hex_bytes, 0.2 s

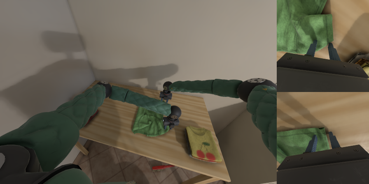R 261 737 676, 0 100 -1, 96 0 -26, 40. L 238 739 397, -1 100 0, 100 1 0, 38. Base. Camera 1555, 0 66 75, 100 0 0

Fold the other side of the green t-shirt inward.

8017FB819800800800A378027FD818800800800A74800800800
